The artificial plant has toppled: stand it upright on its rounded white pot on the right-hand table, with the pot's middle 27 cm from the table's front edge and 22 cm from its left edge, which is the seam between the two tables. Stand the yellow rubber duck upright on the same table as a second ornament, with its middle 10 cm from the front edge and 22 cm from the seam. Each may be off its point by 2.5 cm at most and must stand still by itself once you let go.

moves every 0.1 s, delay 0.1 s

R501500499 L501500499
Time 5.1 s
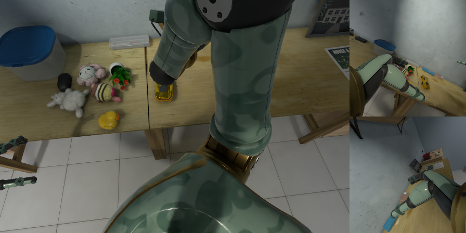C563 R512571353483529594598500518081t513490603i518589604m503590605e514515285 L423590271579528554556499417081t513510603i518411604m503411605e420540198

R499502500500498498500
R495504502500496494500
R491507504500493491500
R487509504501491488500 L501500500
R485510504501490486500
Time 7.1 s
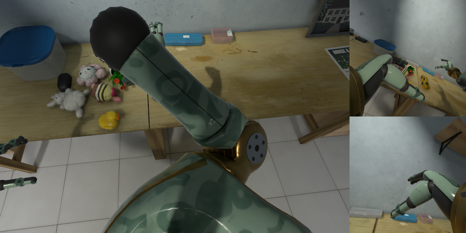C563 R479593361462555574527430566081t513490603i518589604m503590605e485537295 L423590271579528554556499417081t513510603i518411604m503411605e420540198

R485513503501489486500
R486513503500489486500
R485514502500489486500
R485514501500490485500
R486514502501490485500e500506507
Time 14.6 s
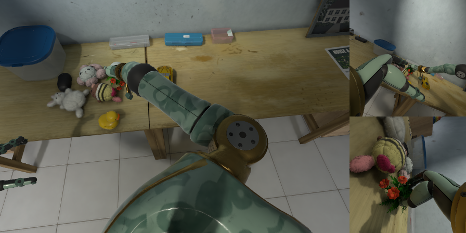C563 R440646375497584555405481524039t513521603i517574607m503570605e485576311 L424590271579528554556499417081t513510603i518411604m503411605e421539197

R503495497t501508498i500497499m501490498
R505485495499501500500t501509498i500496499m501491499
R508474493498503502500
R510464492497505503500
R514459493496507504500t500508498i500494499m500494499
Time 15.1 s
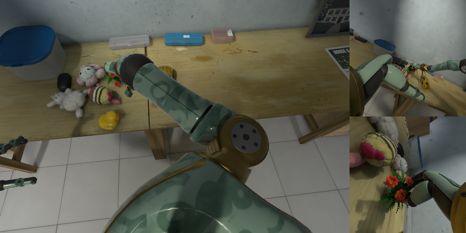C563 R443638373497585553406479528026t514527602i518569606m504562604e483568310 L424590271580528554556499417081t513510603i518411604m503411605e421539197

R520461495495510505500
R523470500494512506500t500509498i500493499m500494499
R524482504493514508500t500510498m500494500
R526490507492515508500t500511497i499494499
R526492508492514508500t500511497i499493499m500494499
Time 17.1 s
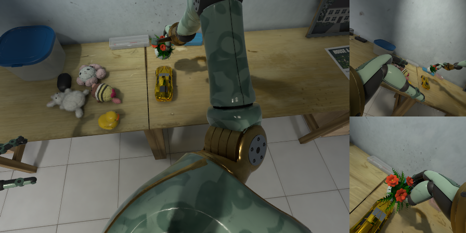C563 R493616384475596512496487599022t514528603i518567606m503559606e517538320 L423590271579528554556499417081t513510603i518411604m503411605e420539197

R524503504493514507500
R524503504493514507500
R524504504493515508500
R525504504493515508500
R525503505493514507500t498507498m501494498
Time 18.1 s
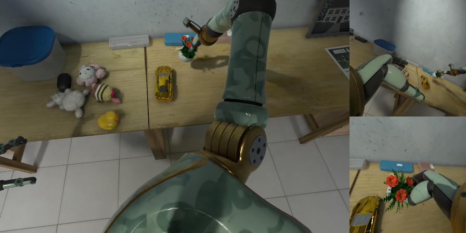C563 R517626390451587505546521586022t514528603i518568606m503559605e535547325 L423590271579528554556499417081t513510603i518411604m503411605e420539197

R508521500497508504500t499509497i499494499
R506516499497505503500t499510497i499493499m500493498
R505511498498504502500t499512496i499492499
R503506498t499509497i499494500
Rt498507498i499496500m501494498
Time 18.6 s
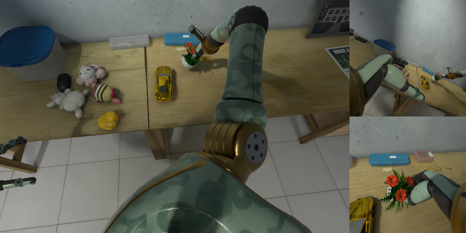C563 R521636390446584506554529579021t514529603i518567605m503559605e536556327 L423590271579529554556499417081t513510603i518411604m503411605e420539197

hold
hold
hold
hold
R499499498
R498499498
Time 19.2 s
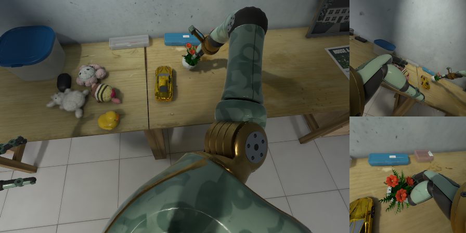C563 R521636391447584506554529579022t514529603i518567606m503559605e536556327 L423590271579528554556499417081t513510603i518411604m503411605e420539197

hold
hold
hold
R501498498498498497500
R501498498496496493500
R500499499495494490500
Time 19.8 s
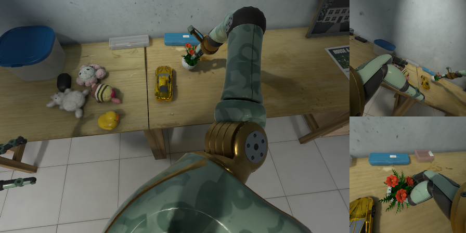C563 R520636391448585504554529579022t514529603i518567606m503559605e535556328 L423590271579529554556499417081t513510603i518411604m503411605e420539197

R500500500493493488500
R500500500493492486500
R500500499493492486500
R500501498493493488500
R500501497494493489500
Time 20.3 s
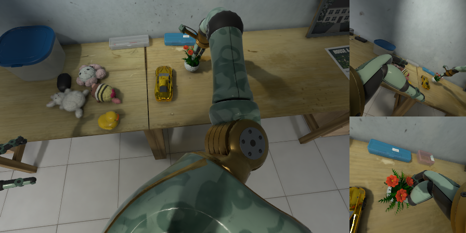C563 R521637391470595487549527583022t514529603i518567606m503559605e525560329 L423590271579529554556499417081t513510603i518411604m503411605e420539197

R500500497495494491500
R499500498496496493500
R499500498498497494500
R500500497498497496500
R501500497499498498500
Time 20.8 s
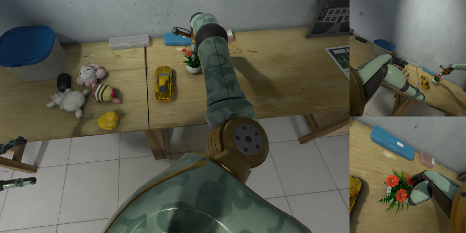C563 R521638391487596476546527585022t514529603i518567606m503559605e520567330 L423590271579529554556499417081t513510603i518411604m503411605e420539197

hold
hold
R500498496
hold
hold
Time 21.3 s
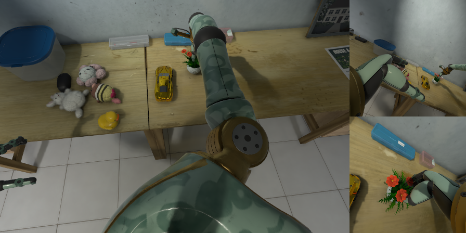C563 R521638391490596475545527585022t514529603i518567606m503559605e520568330 L423590271579528554556499417081t513510603i518411604m503411605e420539197

hold
hold
R501499497
R502499496
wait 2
R500498497
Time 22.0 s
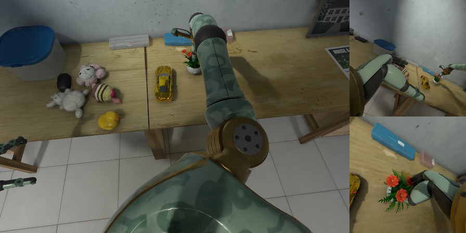C563 R522638390490596475545527585022t514529603i518567606m503559605e520567330 L423590271579528554556499417081t513510603i518411604m503411605e420539197

hold
R500500497
R500501497
R501501496
R501501496
R500501497
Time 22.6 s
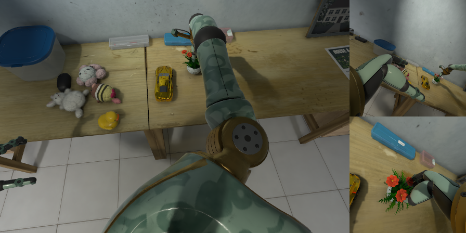C563 R522639390490596475545527585022t514529603i518567606m503559605e520568330 L423590271579528554556499417081t513510603i518411604m503411605e420539197

R500501497
Rt499508498i499494500
hold
hold
Rt500503499i500497500m500498500
R501500498t500499500i500500499m500499500
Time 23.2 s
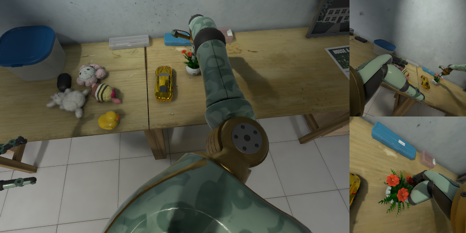C563 R522639391490596475545527585019t513531603i517567606m503556605e520569330 L423590271579528554556499417081t513510603i518411604m503411605e420539197

R501500499t500498500i500501500m500501500
R502499499t500497500i500503500m500503500
hold
R501500499
R501499499t499498501i500498500m500501500
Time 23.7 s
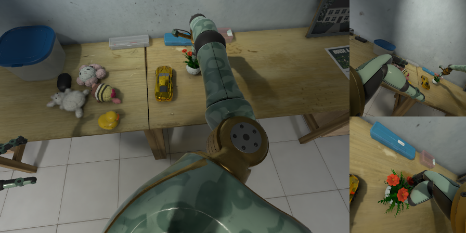C563 R522639391490596475545527585023t514529602i517570606m503558605e521571330 L423590271579528554556499417081t513510603i518411604m503411605e420539197

R502499498i500496500
Ri500494500
Ri500494500
R500500497t499499500i500496500
Ri500496500
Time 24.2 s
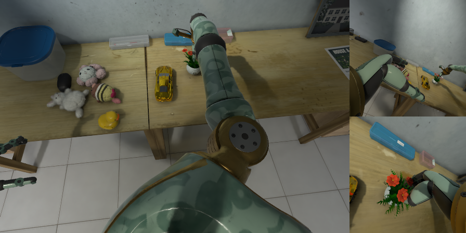C563 R523639392490596475545527585023t514527603i517566606m503560605e521573330 L423590271579528554556499417081t513510603i518411604m503411605e420539197

Rt499499500
Rt499498501i500498500m500502500
Rt498483501i500505499m500510500
Rt498478501i500507499m500510500
Rt498476501m500508500
Rt499479500i500503500
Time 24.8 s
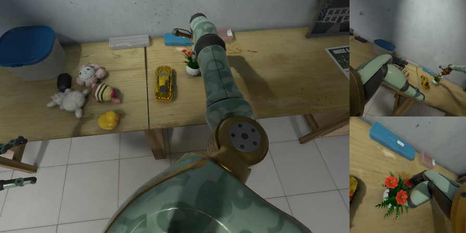C563 R522639392490596475545527585037t512518603i517568605m503567605e521573330 L423590271579528554556499417081t513510603i518411604m503411605e420539197

Rt500485499
Rt501492499
Rt501497500
R500497496t501501500
R500496496t501504501
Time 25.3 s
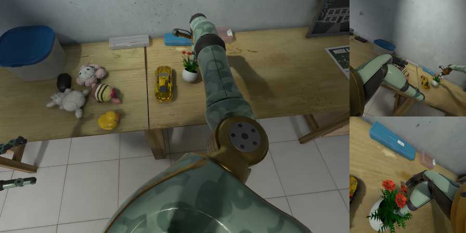C563 R522640392490596475545527585061t512497603i517571605m503570605e521573330 L423590271579528554556499417081t513510603i518411604m503411605e420539197

R501496496t500506501
R501496496t500507501
R500496496t500506500
R500496496t500505500
R501496496t500504500
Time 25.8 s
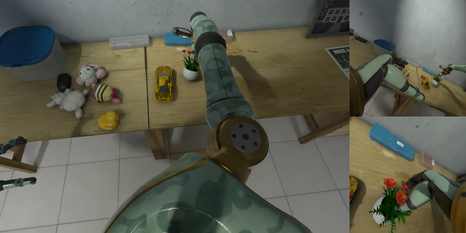C563 R522638392490596475545527585053t513505605i517571605m503570605e521572330 L423590271579528554556499417081t513510603i518411604m503411605e420539197

Rt500503500
hold
hold
hold
Rt499500500
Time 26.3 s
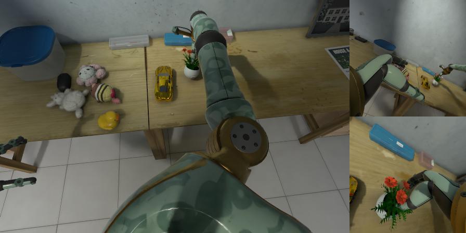C563 R523638392490596475545527585049t513509604i517571605m503570605e521571330 L423590271579528554556499417081t513510603i518411604m503411605e420539197

Rt499499500
R500498496
hold
Rt500499500
hold
Rt500498500
R500498495t500499500i500496500m500496500 L501500499
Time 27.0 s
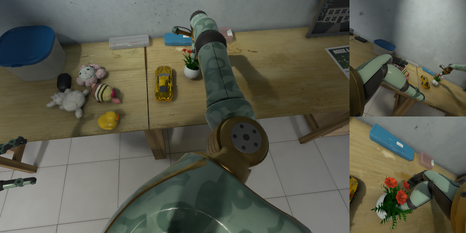C563 R522638392490596475545527585049t513509604i517571605m503570605e521571330 L423590271579528554556499417081t513510603i518411604m503411605e420539197

R500493495t501500500i500495500m500495500 L505501503501499501500
R500487495499500501500t500501500 L509502508501497501500
R499477495498499502500t500501500i500495500m500495500 L512503513502495501500
R499468494498498503500t499500500i500495500m500495500 L516504517503495502500
R497458492498498504500t500499500i501495500m500495500 L518505519503494502500
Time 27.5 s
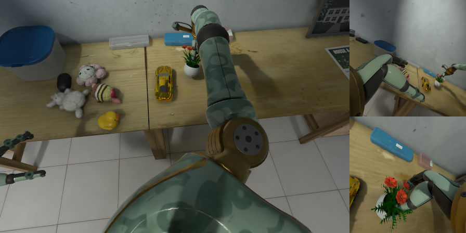C563 R522632391489596473544529585044t513509604i517566605m503565605e522565330 L426591275577528558560501420081t513510603i518411604m503411605e419541197

R494453490497497505500t500499500i501495500m500495500 L519505520503493502500e495509518
R487458483495495508500i500495500m500495500 L520505521502493502500
R480467475492494511500i500495500m500495500 L521506522502493502500
R474480471491493513500i500494500m500495500e509482493 L521506522503493502500
R471490469491492513500i500494500m500495500 L520506522503493502500
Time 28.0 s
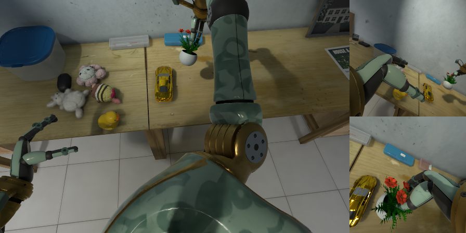C563 R517612386480592466534539586037t513509604i518559605m503558605e525548326 L436594287569528567568507427081t513510603i518411604m503410605e417545207

R471493468491492514500i500494500m500495500 L519506522503493502500
R470494468490492514500i500494500m500495500 L519506521503493502500
R470495468490492514500i500498500m500495500 L520505521503493502500
R470495468491493514500i500500499m500495500 L520505521503493502500
R470495469491493514500m500495500 L520506521503493502500
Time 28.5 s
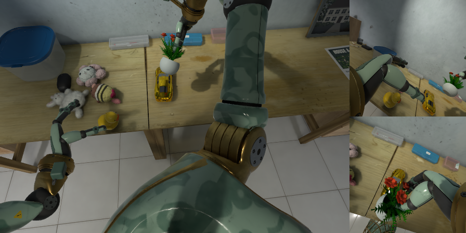C563 R499606368464576446507560580030t512508604i518552606m503550605e530541322 L447598302557527577577514438081t513510603i518411604m503410605e422548226

R470495469490492514500m500495500 L520506521503493502500
R472495471491493513500t500504500 L519505520502494502500e514518523
R474496474492494512500t500508500i500497499m500500499 L517504518502495502500e498534509
R478496477493495511500t501511499i499494498m500500498 L513503515502495501500e492541502
R481497480494495509500t501512499i499491498m500499499 L509503511502496501500e495537501
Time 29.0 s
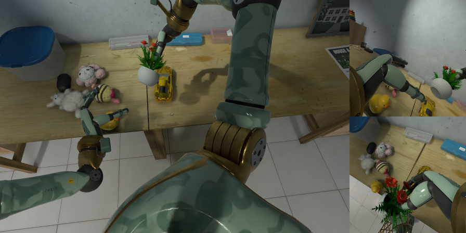C563 R483602352456556430480571568025t512511604i518553605m503544605e532541321 L457601314547525585583520448081t513510603i518411604m503410605e428559239

R485497484496496507500t501509499m501498499 L509502508502497501500e501527504
R490498488497498505500t501511499i500489498m501495499 L507502506e504518504
R496499492498499503500t501509499i500491498 L504501503501499500500e502510502
Rt500508499i499492498m500496499
hold
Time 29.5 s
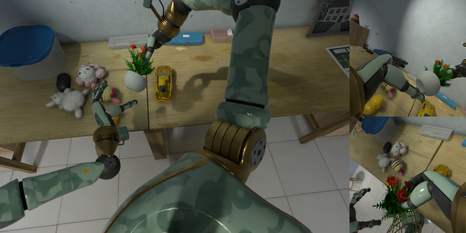C563 R476600345455545423468572561022t513513604i519551606m504544605e533542322 L461601320541524588586521454081t513510603i518411604m503410605e428571240

hold
hold
hold
R501500499 L501500497
R501501499 L501499496
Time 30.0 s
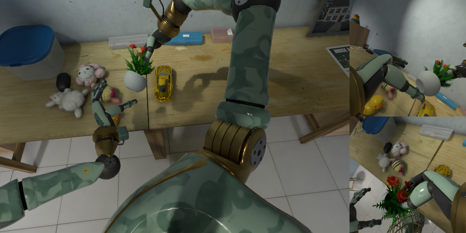C563 R476600346455545423468572561022t513513604i518551606m503544605e533542322 L461601320541524588586522454081t513510603i518411604m503410605e428571240

hold
hold
hold
L504501500502498499500e504512503
L509502503504497498500
L514502508506495496500
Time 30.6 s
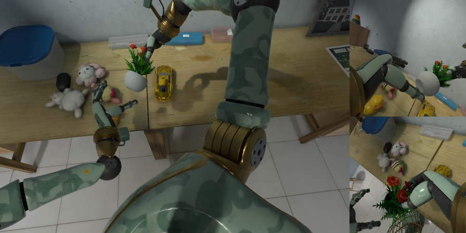C563 R476600346455545423468572561022t513513604i518551606m503544605e533542322 L462601319541523588586522454081t513510603i518411604m503410605e428573240

R501499498 L518502513507494495500
L517503517505496497500
L513503521503498499500
L509502519
L507501515e514509505
